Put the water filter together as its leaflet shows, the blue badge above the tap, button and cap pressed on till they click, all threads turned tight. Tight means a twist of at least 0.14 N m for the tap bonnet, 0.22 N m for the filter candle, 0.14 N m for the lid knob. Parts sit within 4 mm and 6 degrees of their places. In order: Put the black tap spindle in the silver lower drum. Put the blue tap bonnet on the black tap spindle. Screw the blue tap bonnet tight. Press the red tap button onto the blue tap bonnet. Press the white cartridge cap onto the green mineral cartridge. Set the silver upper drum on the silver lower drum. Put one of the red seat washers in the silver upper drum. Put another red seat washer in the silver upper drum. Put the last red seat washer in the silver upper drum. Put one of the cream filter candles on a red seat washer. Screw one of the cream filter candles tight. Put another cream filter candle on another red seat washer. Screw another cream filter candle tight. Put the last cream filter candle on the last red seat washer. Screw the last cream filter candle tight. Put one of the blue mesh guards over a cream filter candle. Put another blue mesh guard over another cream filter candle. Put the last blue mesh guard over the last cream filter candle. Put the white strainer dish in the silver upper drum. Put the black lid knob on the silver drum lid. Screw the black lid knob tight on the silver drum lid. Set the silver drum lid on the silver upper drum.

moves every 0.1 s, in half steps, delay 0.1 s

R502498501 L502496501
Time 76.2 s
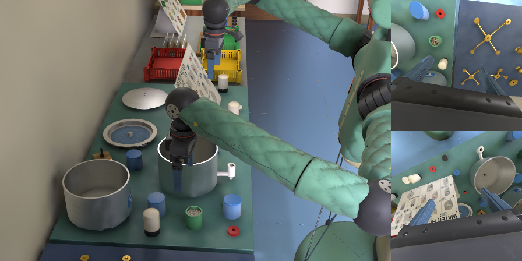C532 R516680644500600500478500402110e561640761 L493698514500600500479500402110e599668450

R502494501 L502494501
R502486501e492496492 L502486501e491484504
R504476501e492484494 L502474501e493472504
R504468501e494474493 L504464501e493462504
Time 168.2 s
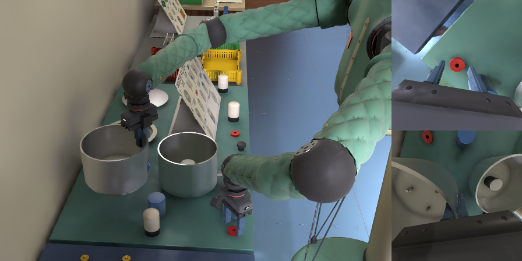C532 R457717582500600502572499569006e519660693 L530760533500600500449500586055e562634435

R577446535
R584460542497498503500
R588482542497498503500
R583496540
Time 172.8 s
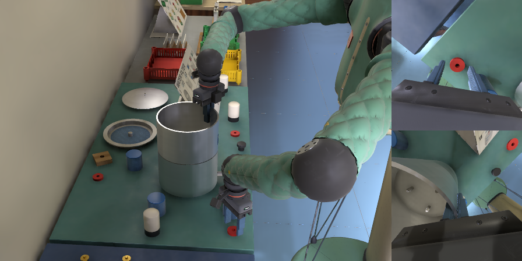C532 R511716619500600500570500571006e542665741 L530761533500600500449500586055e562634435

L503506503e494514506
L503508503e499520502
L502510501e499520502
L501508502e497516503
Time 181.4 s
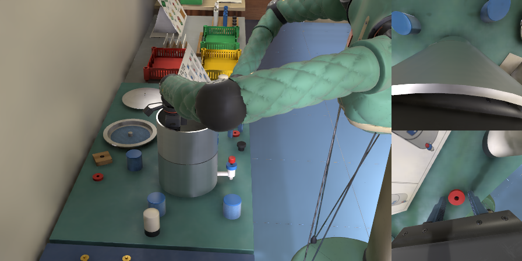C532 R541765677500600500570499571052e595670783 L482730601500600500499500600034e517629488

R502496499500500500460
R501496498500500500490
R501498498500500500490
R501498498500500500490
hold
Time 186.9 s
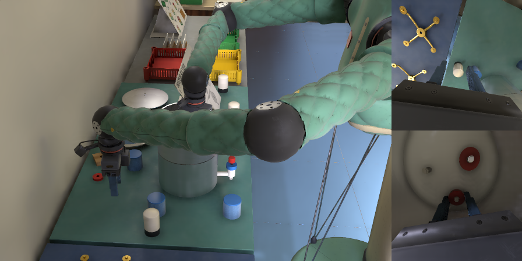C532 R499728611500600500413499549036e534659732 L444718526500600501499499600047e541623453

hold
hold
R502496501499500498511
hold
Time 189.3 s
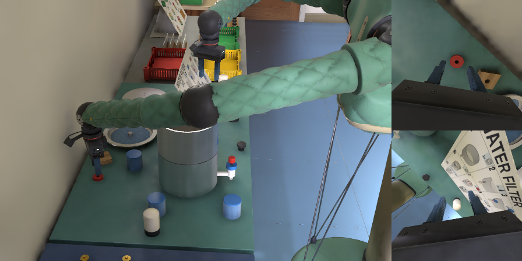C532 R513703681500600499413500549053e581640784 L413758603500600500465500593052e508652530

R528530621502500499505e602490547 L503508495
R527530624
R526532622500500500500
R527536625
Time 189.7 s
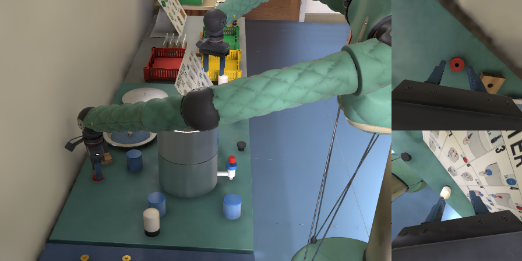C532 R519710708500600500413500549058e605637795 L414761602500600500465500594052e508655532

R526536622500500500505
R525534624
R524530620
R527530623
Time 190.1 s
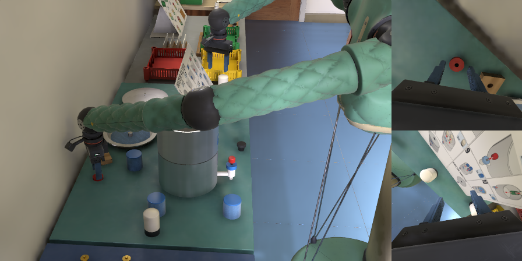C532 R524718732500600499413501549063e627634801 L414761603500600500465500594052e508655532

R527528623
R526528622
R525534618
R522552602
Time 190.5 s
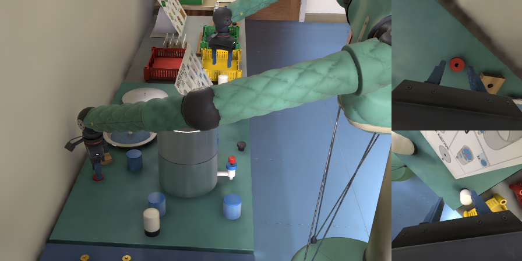C532 R530726762500600499413501549063e642630802 L414761602500600500465500594052e508655532

R519566576
R510566539
R506556513
R502532499
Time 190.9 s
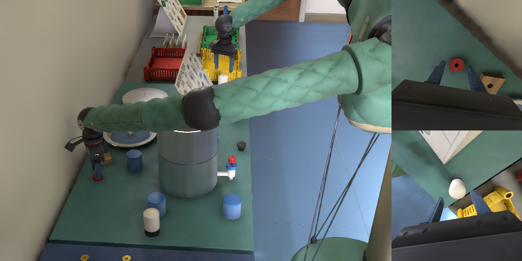C532 R533740776500600499413501549063e645630802 L414761602500600500465500594052e508656532

hold
hold
hold
hold
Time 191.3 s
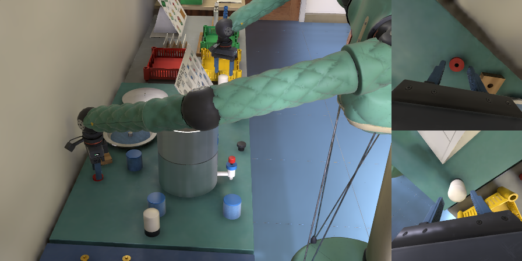C532 R533743776500600499413501549063e644631802 L414761602500600500465500594052e508655532

hold
hold
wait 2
R502494493
hold
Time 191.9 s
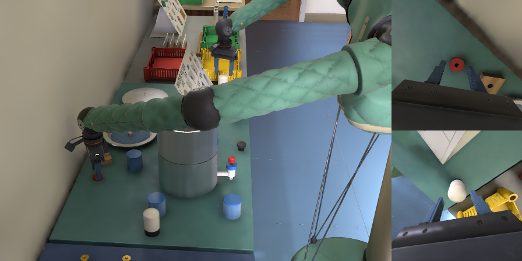C532 R533743776500600499413500549063e644631802 L414761602500600500465500594052e508656532

R501496496
hold
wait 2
L501500498
L501504498
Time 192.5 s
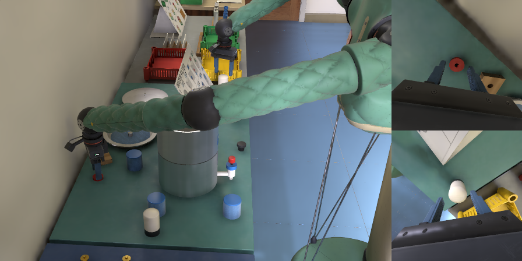C532 R533743776500600499413500549063e644631802 L414761602500600500465500594052e508656532

L504508499
L504508499
L502508499
L502506499
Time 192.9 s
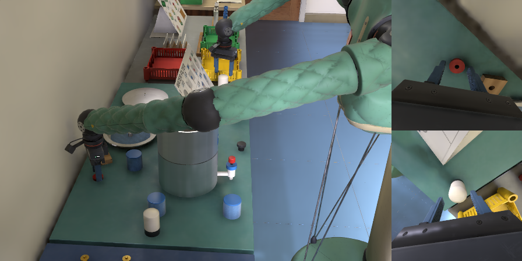C532 R533743776500600499413500549063e644631802 L414763602500600500465500594052e509657533

L504504499
hold
L501498498
hold
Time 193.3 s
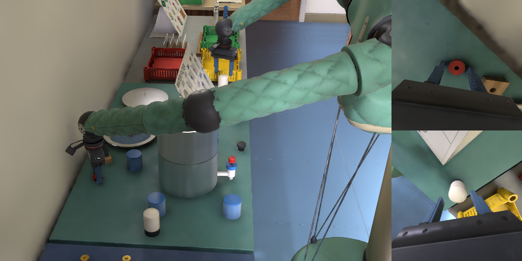C532 R533743776500600499413500549063e644631802 L414765603500600500465500594052e509658534

hold
L503496497500500500460
L503496497500500500460
L501496498500500500460
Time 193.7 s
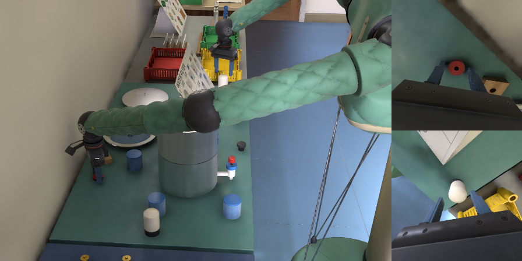C532 R533743776500600499413500549063e644631802 L414765603500600500465500594046e509658534

L501496498500500500490
L504496499500500500490
L504496499500500500490
hold
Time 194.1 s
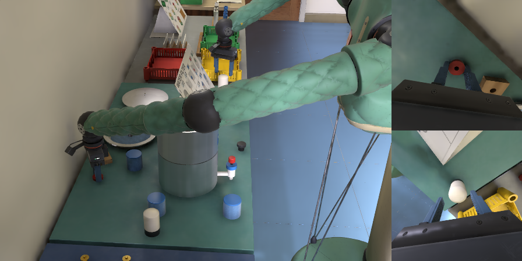C532 R533743776500600499413500549063e644631802 L414765602500600500465500594036e509658534

hold
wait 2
L506464498500498500500e496486514
L511428497500494500500e493462490
L528396496501482502500e492442461
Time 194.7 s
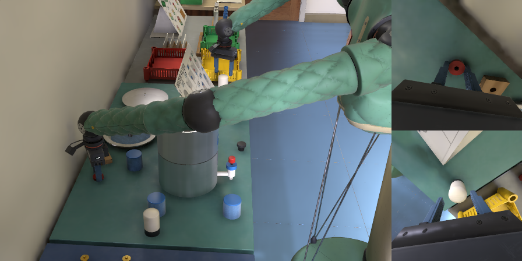C532 R532743776500600499413501549063e644631802 L414763603500600499464501593036e509657533

L550392493500470500500e496438447
L560386492501462498500e498434446
L569390494501458498500e503440447
L571388493501456498500e508438445
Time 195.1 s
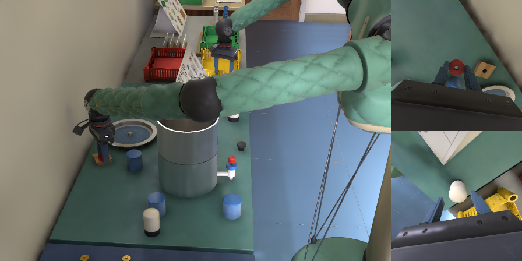C532 R533743775500600499413500549063e644631802 L422741602499600500447500585036e508640518

L569390494499456498500e511438453
L569388494499456498500e509438460
Re485510498 L574392494499456498500e512442463
L577392493501452498500e516440462
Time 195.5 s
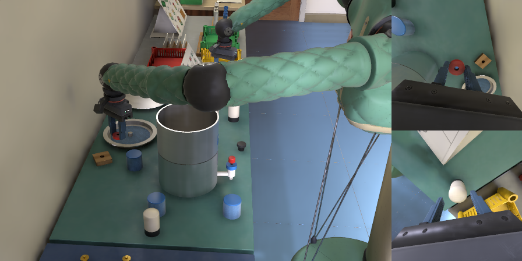C532 R533743776500600499413501549063e644631802 L437718601499600500423500563036e511625503

Re484506501 L586400493501450498500
L598416491499448498500
L608438492499448498500
L619468491501446498500
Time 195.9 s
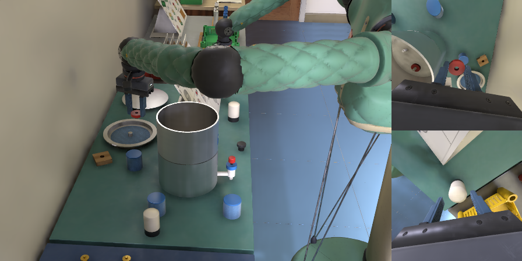C532 R532742776500600499413500549063e644631802 L455697600499600500405499531036e516611492

L624494490502442499500e519490465
L617528487499440498500e513506473
L608556484499440498500e508522479
L588576482499444498500e502538487
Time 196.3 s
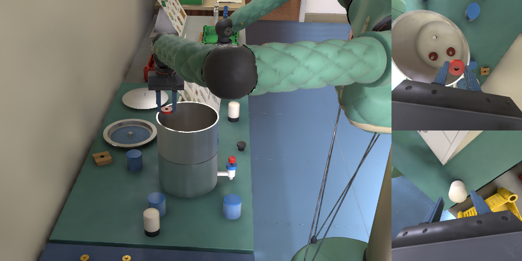C532 R533743776500600499413500549063e643631802 L477694598499600500400499495036e521608482

L573582480502450499500e502542487
L554566484502462499500
L538548487500474500500
L521524494500486500500
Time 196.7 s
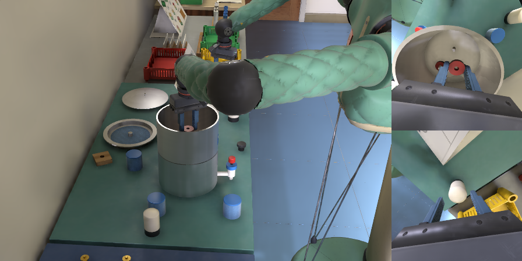C532 R532743776500600499413501549063e643631802 L494710595499600500409499458036e523615478

hold
hold
L501498498500500500500
hold
hold
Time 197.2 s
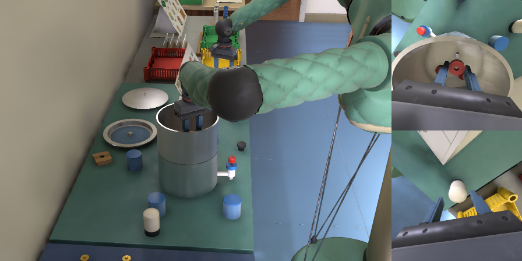C532 R533743776500600499413500549063e643631802 L498715594500600500414500449036e523617477

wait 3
L503498495
hold
hold
L501498498
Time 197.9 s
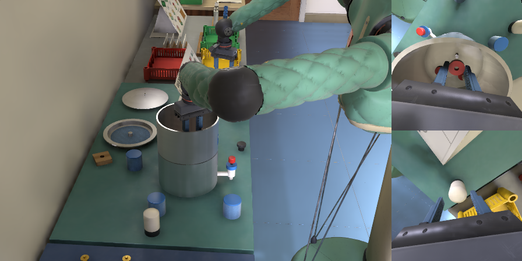C532 R533743776500600499413500549063e643631802 L498715593500600500414500449036e523617477

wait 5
L509516489
L516534483
L514534485
L508528491499498498500e493512511
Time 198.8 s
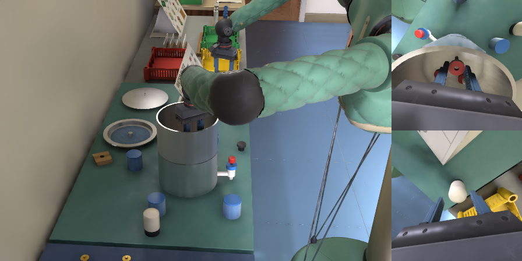C532 R533743776500600499413500549063e643631802 L499719592500600500414500449036e524619475

L503528495
L502526499500500500500
L502526499
L501524498
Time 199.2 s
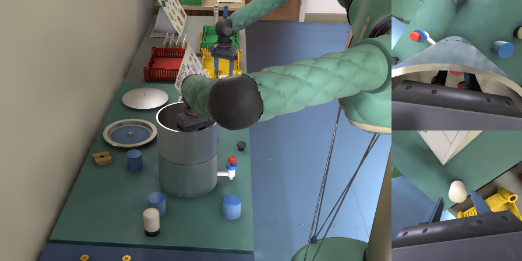C532 R533743776500600499413500549063e643631802 L500726591501600500414500449036e523622476

L501514498
L501504498
hold
hold
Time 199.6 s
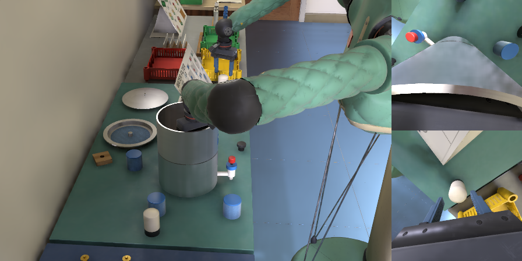C532 R533743776500600500413500549063e643631802 L500729591500600500414500449036e523624477

R502498499
R501502502
R501506502
R501508502
R502508499
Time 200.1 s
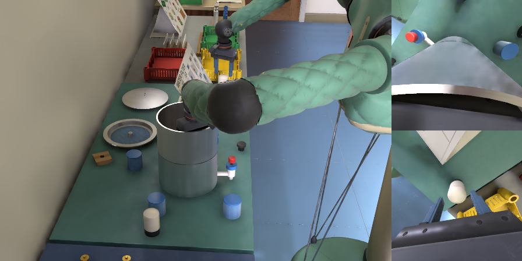C532 R532744776500600499413501549063e643631802 L500730591500600500414500449036e523624477

R502508499
R502506499
R502504499
hold
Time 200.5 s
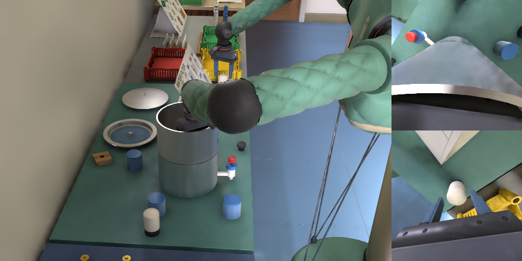C532 R532747776500600499413501549063e642632802 L500730591500600500414500449036e523624477

hold
R501498498 L503498497500500500511
R501508498502502501500
R501518498
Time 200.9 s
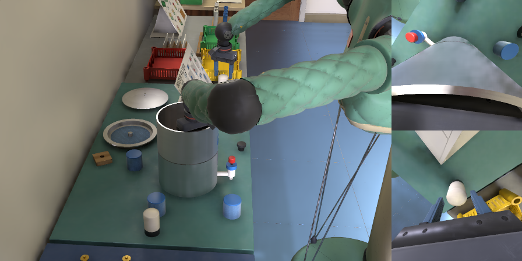C532 R532747776500600499413500549063e642632802 L500730591500600500414500449037e523624477

R501520498
R502516499
R502508499
hold
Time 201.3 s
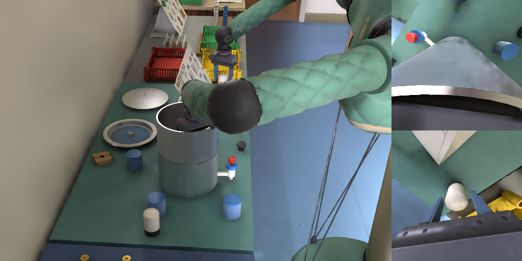C532 R532752777500600500413500550063e640634802 L500730591500600500414500449047e523624477

R501496498
R501496498500500500460
R501496498500500500460
R501496498500500500460
R502496499500500500490
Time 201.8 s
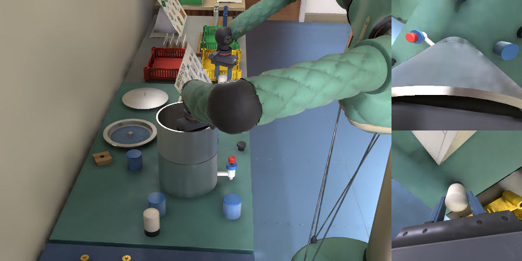C532 R532752776500600500413500550047e640634802 L500730591500600500414500449047e523624477

R502496499500500500490
R501496498500500500490
R501496498
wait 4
R502462493501496502500 L502462499
R503428482500490500500 L502424499e502464499
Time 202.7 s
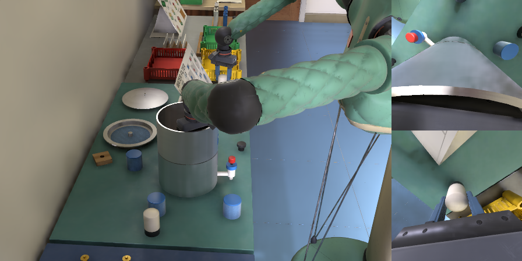C532 R532752776500600500413500550046e640634802 L500730591500600500414500449047e523624477

R503404453500476500500 L501392498e506444494
R504404424500462500500 L500378494e511440488
R498410402500452500500 L488376481e518444478
R493422394500446500500 L476390461e525452472
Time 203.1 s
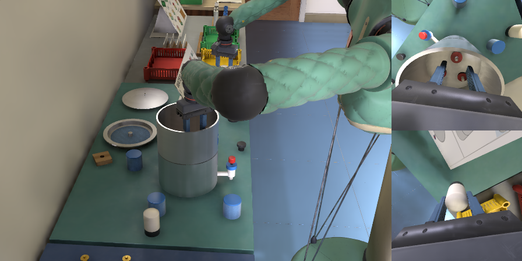C532 R533735767499600500406499534046e645630802 L500709590500600500414500449047e526613473

R487432389500444500500 L460428431500498500500e537472451
R482436384499444498500 L450462402500496500506e547492440
R479440383499446498500e423512494 L446500385500494500500e548514437
R475442382500446500500e411512489 L449526386500494500511e542522446
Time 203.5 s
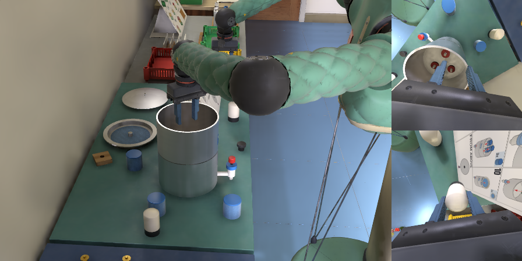C532 R530720744499600500400499494046e638631802 L492693577500600500415500448047e535606462

R473442383500448500500 L453552399500492500500e527534465
R472446381500448500500 L449572409500490500505e518538476
R472450385500450500500 L452584418500490500500e509542487
R472448381500448500500 L453588420499490502500e504544493
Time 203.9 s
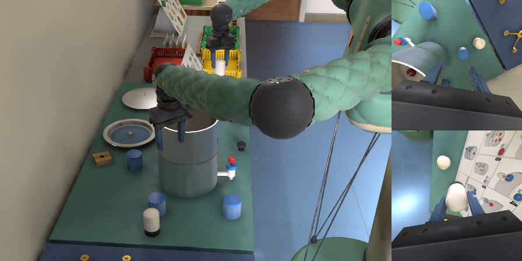C532 R524709719499600501410500457046e620633799 L480703555501600501418501443063e543612451

R474446380500448500500 L453590420499488502500e501544496
R474448380500446500500 L455588422501488502500e499542498
R477452382499446498500 L467592441501492502500
R476452378500446500500e373502438 L480598462
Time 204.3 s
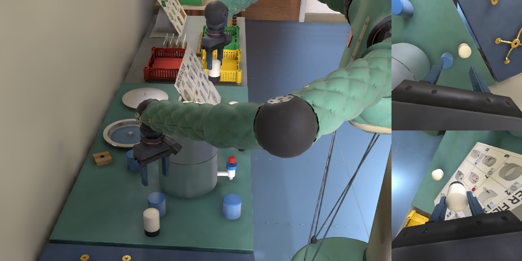C532 R518699694499600501433500425046e597635792 L470723539501600500423501436063e546620448

R474454378500444500500e375500433 L492584486
R474460380500442500500e380500428 L499560496
R474464378498440501500e381498417 L502532501
R473464376500440500500e384494412
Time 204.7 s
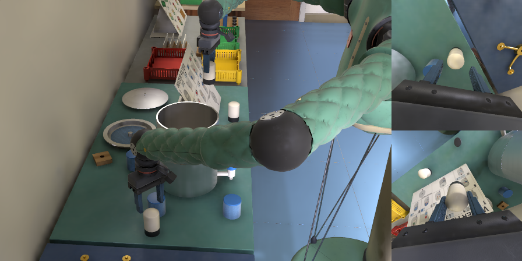C532 R513691672500600501465501406046e572635779 L467740533500600501424501435063e544628450

R474466380500444500500e393496407
R474468378500444500500e397496402
R474468380500446500500e404492397 L502496501500498500500
R474476380500446500500e412498395
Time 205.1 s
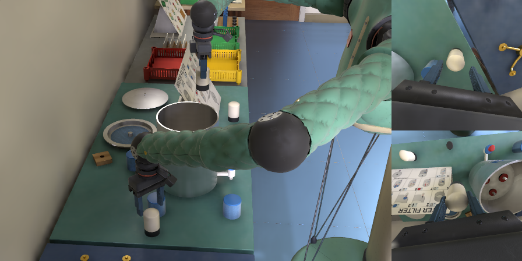C532 R505683642500600501514501401046e549633760 L467742533500600500424500435063e544628450

R475498382498440501500e422506394
R477528388498434501500e434520399
R482560413500434500500e452538416
R487582443500440500500e469544440
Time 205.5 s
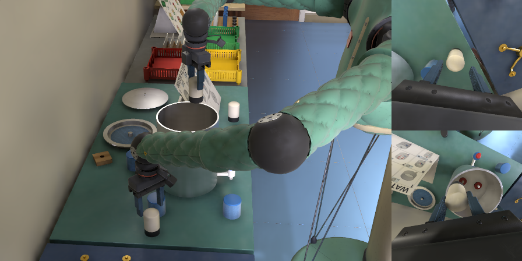C532 R500682619500600501550501413046e532633738 L467742533500600501424500435063e544628450

R495582470498454501500
R498556488498470501500
R501528498498484501500
R502510501
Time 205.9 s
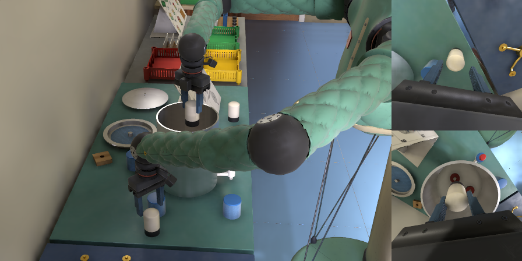C532 R497698607500600501579500439046e528640729 L467742533500600501424500435063e544629450

hold
hold
hold
hold
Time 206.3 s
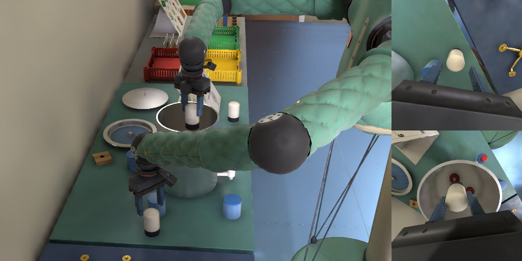C532 R497701607500600500582500443046e528641729 L467742533500600501424500435063e544629450

hold
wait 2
R504496505 L504494505
hold
hold
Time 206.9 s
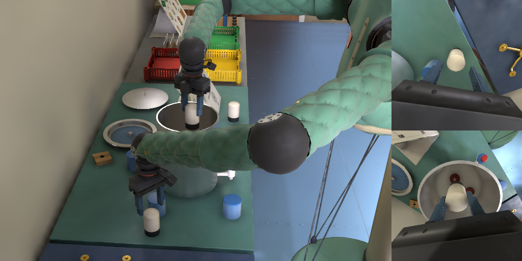C532 R497701607500600500582500443046e528641729 L467742533500600501424500435063e544629450

hold
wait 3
R510518518
R516538531
R512540526
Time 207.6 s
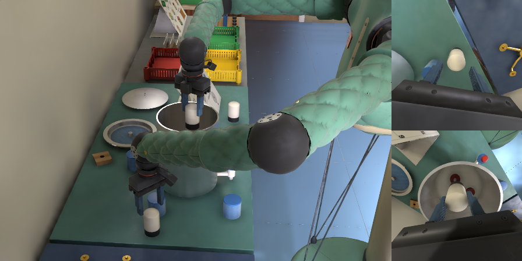C532 R498702608500600500582500443046e529642731 L467742534500600501424500435063e544629450

R507528508
R502514501
hold
R502496501
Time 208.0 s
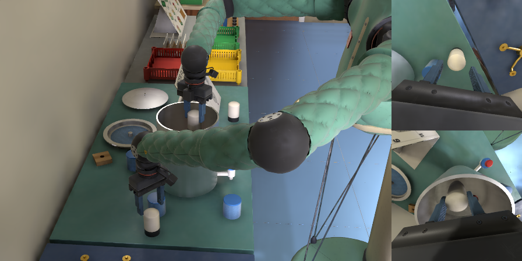C532 R499710611500600500582500443046e531646733 L467742534500600500424500435063e544629450

hold
hold
R503500503
R502506501
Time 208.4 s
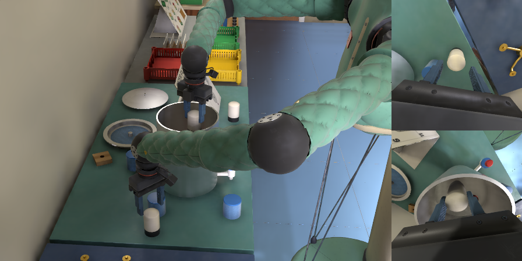C532 R499710611500600500582500443046e531646733 L467742534500600501424500435063e544629450

R502508501
R502508501
R502508501
R502508501
